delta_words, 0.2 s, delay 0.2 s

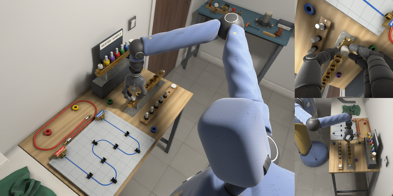R 13 986 878, 1 100 0, -99 1 14, 30, tips 0 -27 177, 15 25 178, -15 25 178. Camera 1118, 7 75 66, 100 -9 0

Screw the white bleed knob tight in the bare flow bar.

R left 1 away 2 ccw 44 open 1t500500500i500500500m500500500
